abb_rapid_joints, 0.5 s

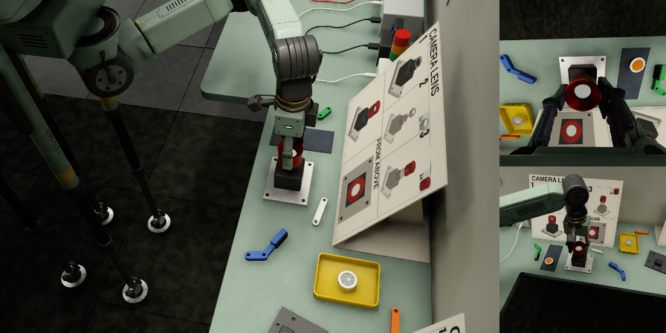R joints -42 103 75 108 72 100 114, 664 -107 113, 0 0 -100, 4 100 0, 49. Torso joints 578. Base. Camera 735 -716 866, -15 59 -80, 98 20 -4
MoveAbsJ [-42.5,103.2,75.0,108.0,72.4,99.6,113.6], vmax, fine, tool0;
g_MoveTo 49.4;
Set_torso [578.2];
Set_base [0.0,0.0,0.0];

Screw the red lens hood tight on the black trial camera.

MoveAbsJ [-43.0,105.0,76.3,108.1,71.1,97.8,96.4], vmax, fine, tool0;
g_MoveTo 60.0;
Set_base [-0.2,0.0,0.0];
